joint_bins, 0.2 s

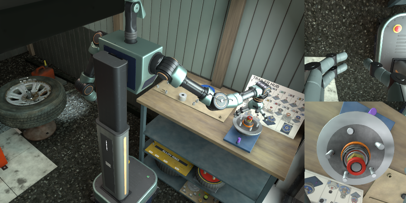R joints 30 52 57 43 -98 -144, 472 -643 997, -1 1 -100, -48 87 1, 126, tips 0 -96 131, 12 94 134, -12 94 134. L joints -32 8 72 0 -41 89, 105 330 594, -2 12 -99, -8 -99 -12, 30, tips 0 24 145, 12 -23 147, -12 -23 147. Torso joints 821. Base. Camera -883 -828 2028, 64 45 -62, 61 -79 6

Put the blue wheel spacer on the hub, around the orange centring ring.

106 150 156 159 122 131 255 128 125 125 128 132 125 128 132 125 128 128 128 128 128 128 60 128 128 128 128 128 128 128 128 128 128 128 128 128
